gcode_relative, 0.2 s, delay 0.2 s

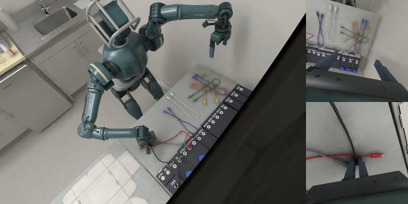R 429 -266 13, -9 3 -100, -34 -94 0, 11. L 478 322 372, 0 0 -100, 0 100 0, 110. Base. Camera 842 -365 1039, -50 27 -82, 69 70 -19

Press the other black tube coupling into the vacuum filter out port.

T1 G91 G1 X23.0 Y-15.1 Z29.6 A0.9 B-2.3 C1.0 S0.3
